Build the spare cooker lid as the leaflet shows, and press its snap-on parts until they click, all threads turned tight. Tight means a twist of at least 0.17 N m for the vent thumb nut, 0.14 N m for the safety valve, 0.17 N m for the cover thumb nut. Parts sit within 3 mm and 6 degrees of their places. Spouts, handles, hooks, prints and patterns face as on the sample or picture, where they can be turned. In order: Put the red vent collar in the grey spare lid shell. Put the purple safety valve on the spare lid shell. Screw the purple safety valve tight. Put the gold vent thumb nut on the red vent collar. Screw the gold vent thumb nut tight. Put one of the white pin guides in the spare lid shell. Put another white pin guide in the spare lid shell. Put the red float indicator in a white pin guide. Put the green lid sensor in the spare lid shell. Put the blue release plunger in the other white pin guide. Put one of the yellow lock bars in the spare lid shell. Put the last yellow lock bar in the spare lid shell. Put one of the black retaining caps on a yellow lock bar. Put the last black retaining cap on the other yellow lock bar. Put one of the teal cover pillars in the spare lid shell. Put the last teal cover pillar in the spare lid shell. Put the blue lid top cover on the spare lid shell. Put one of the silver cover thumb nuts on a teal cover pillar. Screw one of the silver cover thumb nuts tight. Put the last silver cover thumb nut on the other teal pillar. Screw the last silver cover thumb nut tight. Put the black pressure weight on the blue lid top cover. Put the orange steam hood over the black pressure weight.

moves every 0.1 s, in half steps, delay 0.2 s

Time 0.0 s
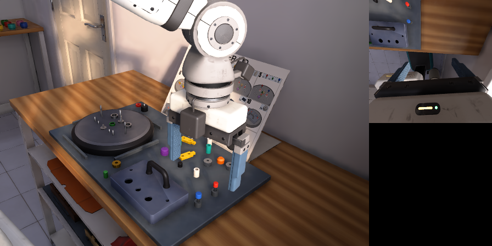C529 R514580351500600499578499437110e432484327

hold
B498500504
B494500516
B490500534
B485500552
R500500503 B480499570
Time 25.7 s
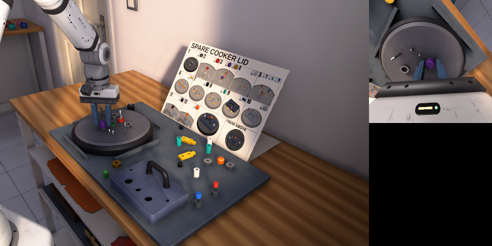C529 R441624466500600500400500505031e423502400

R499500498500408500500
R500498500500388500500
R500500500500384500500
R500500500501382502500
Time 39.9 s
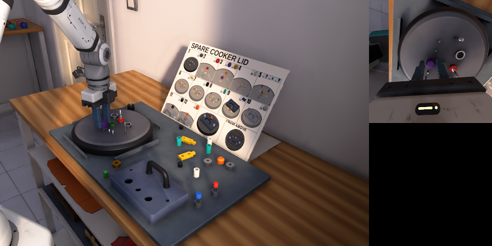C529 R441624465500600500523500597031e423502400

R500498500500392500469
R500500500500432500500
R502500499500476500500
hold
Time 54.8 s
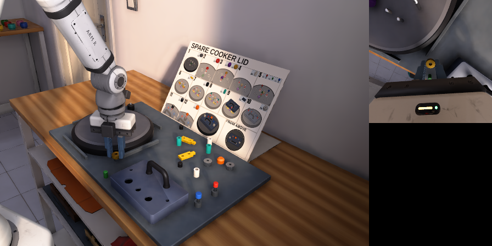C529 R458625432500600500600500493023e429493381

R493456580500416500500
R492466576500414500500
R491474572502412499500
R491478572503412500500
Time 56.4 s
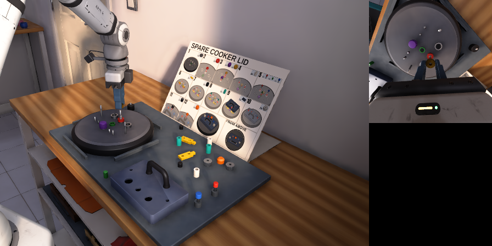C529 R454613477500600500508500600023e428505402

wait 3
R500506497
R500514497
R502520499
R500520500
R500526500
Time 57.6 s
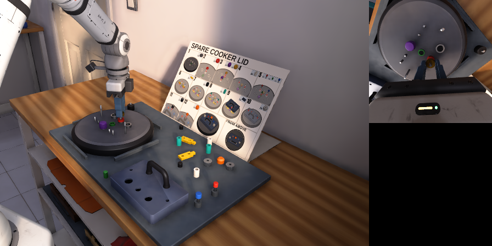C529 R454622477500600500508500600023e429508405

hold
hold
R500502497500548500500
R500502497500596500500
R500502497500614500500
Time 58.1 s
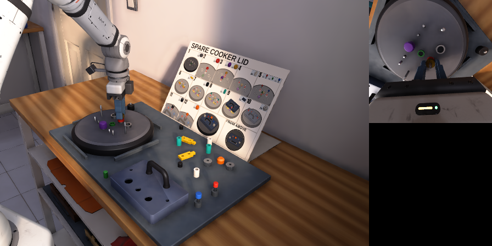C529 R454622477500600500512500599023e429508406

R499502498500616500500
R499502498500616500500
R499502498500616500500
R499502498498616501500
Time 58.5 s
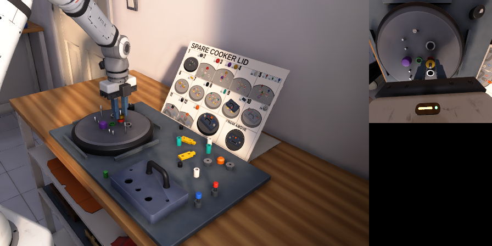C529 R454622476500600500582500557023e429508405

R499502498498616501500
R499502498498616501500
R499502498498616501500
R500502500498616501500
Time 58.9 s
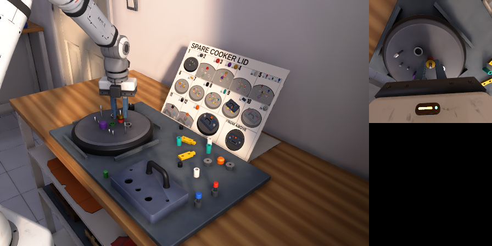C529 R453622476500600500597500475023e429508405

R500502500498616501500
R500502500500616500500
R500502500500614500500
R500500500500614503500
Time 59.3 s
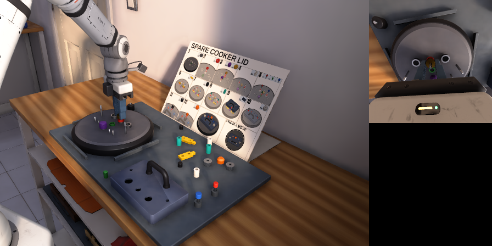C529 R453622476500600500544500410023e429508406

R500500500501616502500
R500500500500616500500
R500500500498614501500
R500500500500614500500
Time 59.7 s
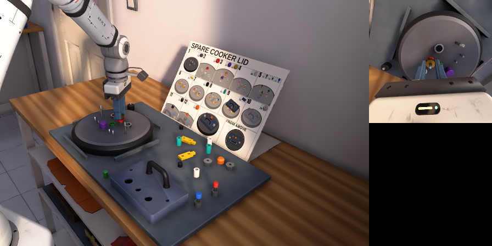C529 R453622477500600500460500408023e429508406

R500500500500614500500
R502500499498614501500
R502500499498608501510
R502500499498568501508
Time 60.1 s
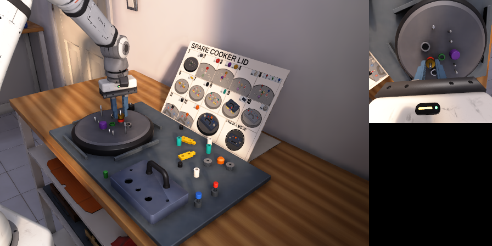C529 R453622477500600500404500471023e429508406

hold
hold
R500500500500492500500
R499500498500454500500
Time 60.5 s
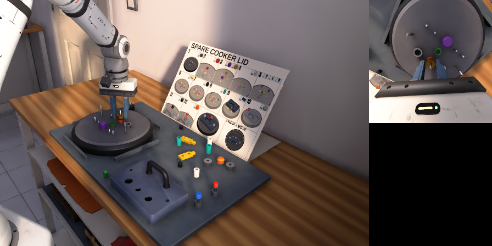C529 R454623477500600500401500511031e429508406

R499500498500412500500
R499498498501392502500
R500498500501388502500
R500500500502388499500
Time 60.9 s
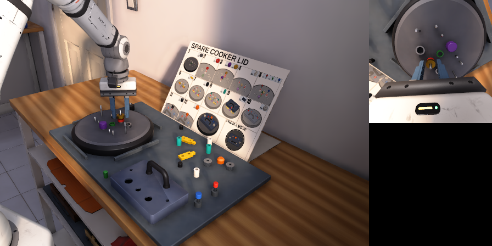C529 R454623476500600500406500467031e429508406

R500500500502388499500
R500500500500388500500
R500500500500388500500
R500500500500388500500
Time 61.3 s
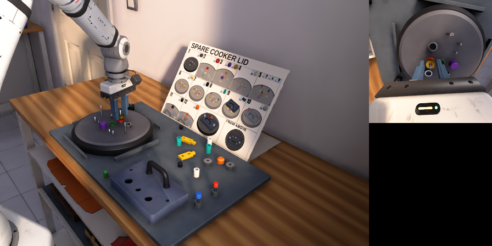C529 R454623477500600500462500408031e429508406

R499498498500388500500
R500498500502388499500
R500500500502388499500
R500500500500388500500
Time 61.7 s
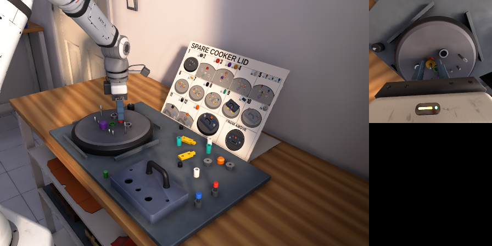C529 R454622476500600500544500410031e429508406

R500500500500388500500
R500500500500388500500
R499500498500388500500
R500500500502388499500
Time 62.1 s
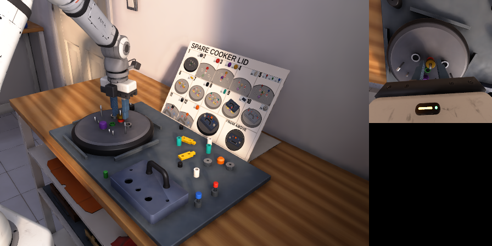C529 R454623477500600500596500473031e429508406

R500500500502388499500
R500498500500388500500
R500498500500388500500
R502500499502388499500
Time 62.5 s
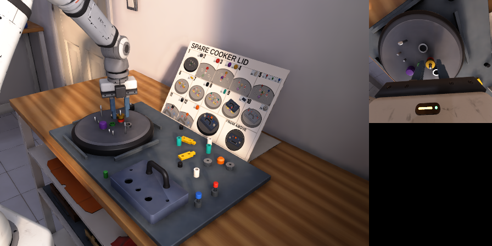C529 R454623477500600500584500554031e429508406

R500500497502388499500
R499500498500388500500
R498500501500388500500
R500500500502388499500
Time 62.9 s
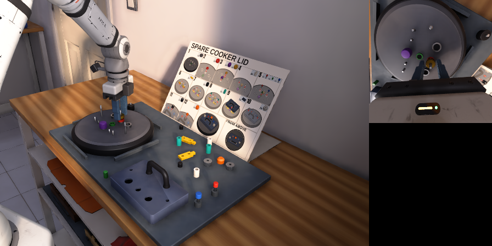C529 R454623476500600500515500599031e429508406

R500498500502396499469
R500498500500434500500
R500500500500476500500
hold
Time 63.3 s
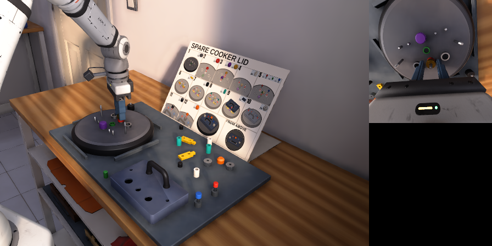C529 R454622477500600500442500581025e429508406

hold
hold
R500502500500548500500
R500502500500594500500
R500502500500610500500
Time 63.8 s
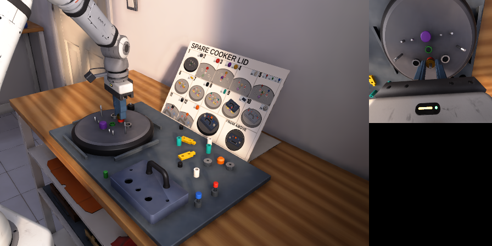C529 R454622477500600500441500581024e429508406

R500502500498612501500
R500502500498614501500
R500502500500614500500
R500502500498614501500
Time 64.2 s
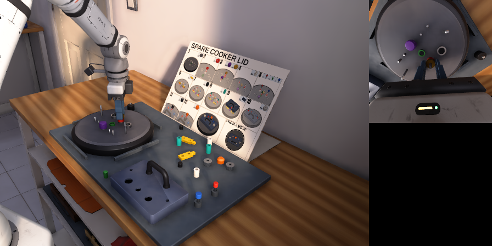C529 R453622477500600500519500598024e429508406

R500502500498612501500
R500502500498612501500
R500502500498612501500
R500502500498612501500
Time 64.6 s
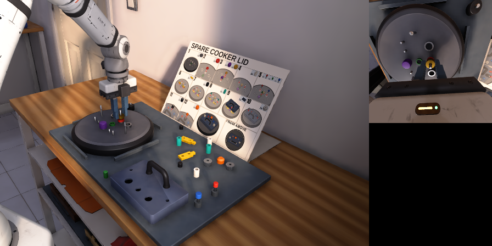C529 R454622477500600500586500550024e429508406

R500502500498612501500
R500502500500612500500
R500502500501612502500
R500502500501612502500
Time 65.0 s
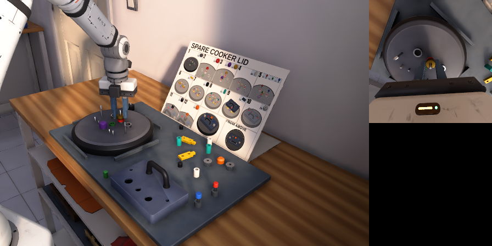C529 R454623477500600500595499469024e429508406

R500502500498612501500
R500500500500614503500
R500500500501614502500
R500500500500612500500
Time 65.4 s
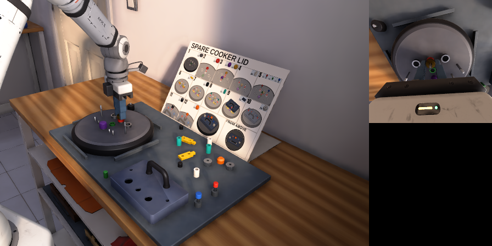C529 R454623477500600500540500408024e429508406

R500500500500612500500
R500500500500612500500
R500500500500612500500
R500500500500612500500
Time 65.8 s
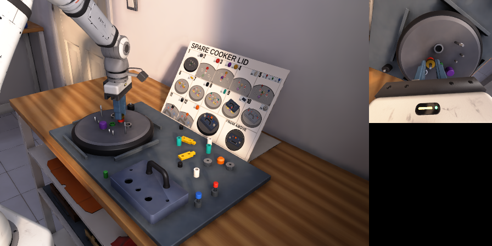C529 R454623477500600500457500410024e429508406

R500500500498612501500
R500500500498612501500
R500500500500604500510
R500500500500566500507
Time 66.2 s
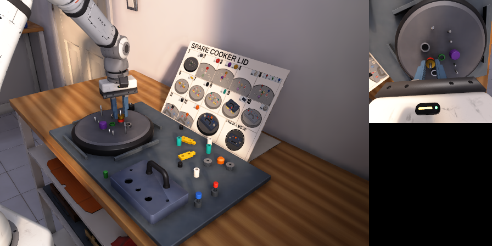C529 R454623477500600500404500472024e429508406

hold
hold
R499500498500492500500
R499500498500454500500
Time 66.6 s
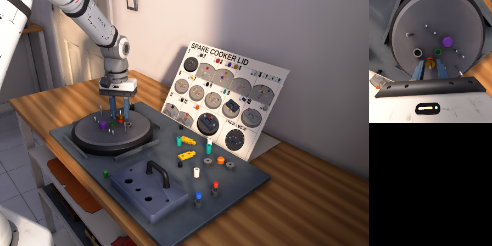C529 R454623477500600500401500511031e429508406

R500500500500410500500
R500500500500392500500
R500500500500388500500
R500500500500388500500
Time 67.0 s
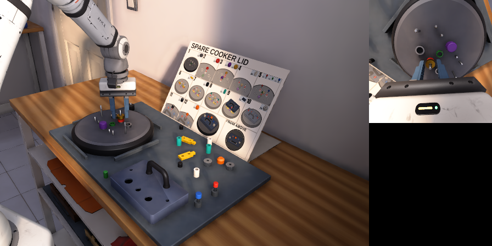C529 R454623477500600500406500467031e429508406

R500500500500388500500
R500500500500388500500
R500498500500388500500
R500498500500388500500
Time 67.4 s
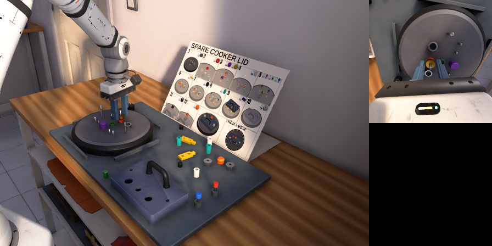C529 R454623477500600500462500407031e429508406

R500500500500388500500
R500500500500388500500
R500500500500388500500
R500500497501388502500
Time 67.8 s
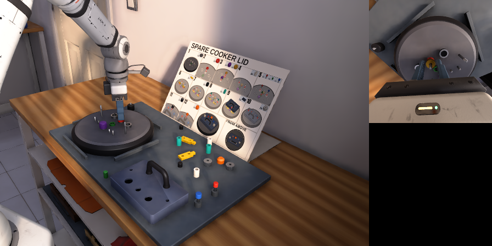C529 R454623477500600500544500410031e429508406

R500500497501388502500
R500498500502388499500
R498498501502388499500
R500500500500388500500
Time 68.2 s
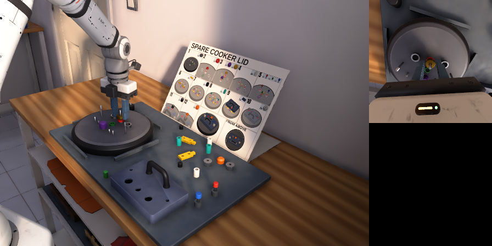C529 R454623476499600500596501473031e429508406

R502500499500388500500
R500500500502388499500
R500500500502388499500
R500500500502388499500
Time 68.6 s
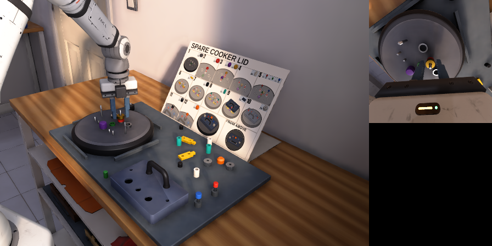C529 R454623477499600500584501554031e429508406

R500500500500388500500
R499498498500388500500
R499500498502388499500
R500500500502388499500
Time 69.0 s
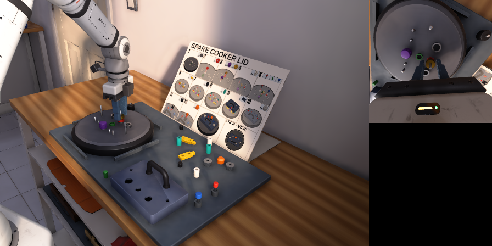C529 R454623477500600500515500599031e429508406

R500500500500396500469
R500500500500434500500
hold
hold
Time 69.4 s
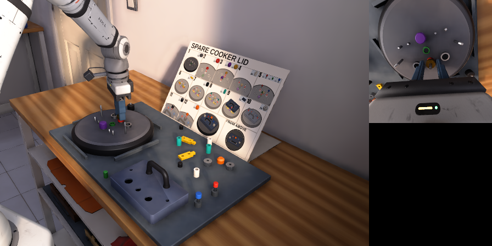C529 R453623476500600500441500581031e429508406

hold
hold
hold
hold
R500498500500546500500
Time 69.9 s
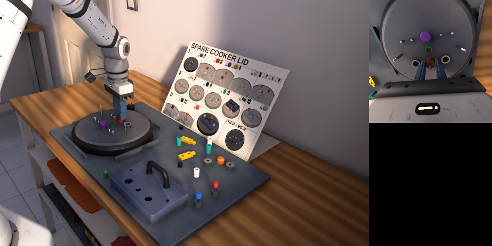C529 R454623477500600500438500579024e429508406

R500498500500594500500
R500498500500610500500
R500498500500612500500
R500498500500612500500
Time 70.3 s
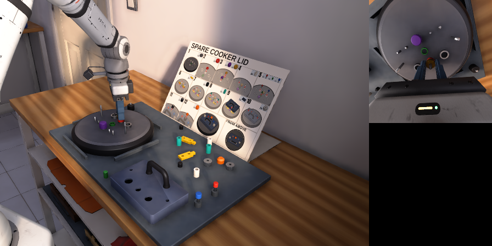C529 R454623477500600500488500599024e429508406

R500498500498612501500
R500498500498612501500
R500498500500612500500
R500498500498612501500
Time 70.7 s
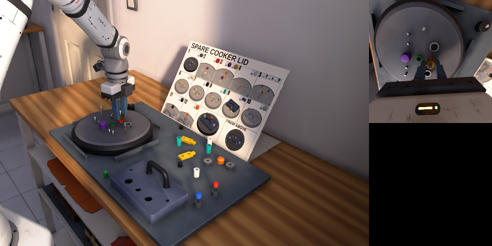C529 R454623477500600500567500575024e429508406

R500498500498612501500
R500498500500612500500
R500498500501612502500
R500498500501612502500
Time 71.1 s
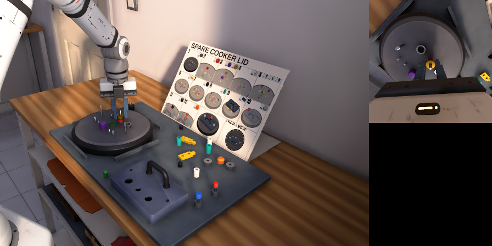C529 R454623477500600500600500500024e429508406

R500498500500612500500
R500498500498612501500
R500498500501612502500
R500498500500614500500
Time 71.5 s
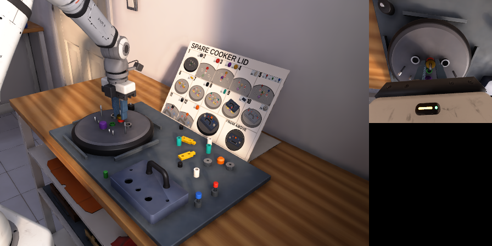C529 R454623477500600500566500425024e429508406

R500498500500612500500
R500498500500612500500
R500498500500612500500
R500498500500612500500
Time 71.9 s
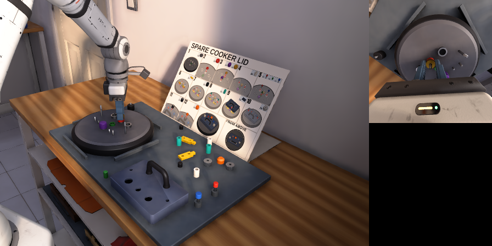C529 R454623477500600500488500401024e429508406

R500498500500612500500
R500498500500612500500
R500498500500612500500
R500498500501612502500
